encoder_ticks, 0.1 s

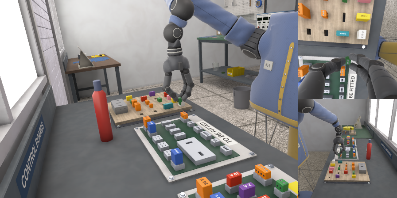R joints 133 24 -116 122 -65 30 1, 602 -49 1033, -2 -1 -100, -100 -6 2, 8, tips 0 -15 175, 15 14 177, -15 16 177. Torso joints 577. Base. Camera 932 838 1330, -21 -93 -30, -96 25 -11
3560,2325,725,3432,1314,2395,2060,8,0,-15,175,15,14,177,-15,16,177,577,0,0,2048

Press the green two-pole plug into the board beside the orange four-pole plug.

3542,2267,750,3395,1326,2401,2095,0,0,8,164,15,-5,169,-15,-3,169,577,0,0,2048
